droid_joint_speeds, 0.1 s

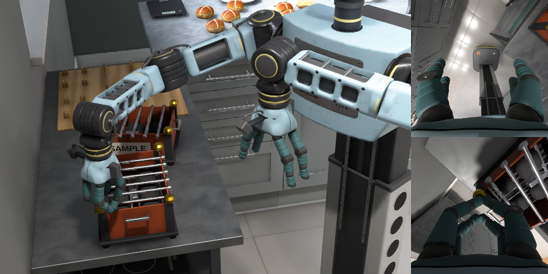R joints 77 23 -68 55 -110 96 12, 609 -200 133, 1 -2 -100, -96 -28 0, 0, tips 19 -1 128, 19 11 131, -19 6 130, -19 -6 130. L joints 111 40 -88 111 -69 98 -17, 396 111 296, 0 0 -100, 0 -100 0, 112, tips 19 66 131, 19 -66 131, -19 -66 131, -19 66 131. Torso joints 792. Base. Camera 1124 804 960, -54 -67 -51, -76 65 -4

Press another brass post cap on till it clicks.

[0.08, 0.14, 0.05, 0.38, 0.07, 0.21, 0.22, 1.00, 0.000, 0.000, 0.000, 0.000, -0.017, -0.006, 0.000, -0.017, -0.008, 0.000, 0.018, -0.008, 0.02, 0.03, 0.01, 0.07, 0.02, 0.00, 0.04, 0.00, 0.000, 0.000, 0.000, 0.000, 0.000, 0.000, 0.000, 0.000, 0.000, 0.000, 0.000, 0.000, 0.001, 0.000, 0.000, 0.00]
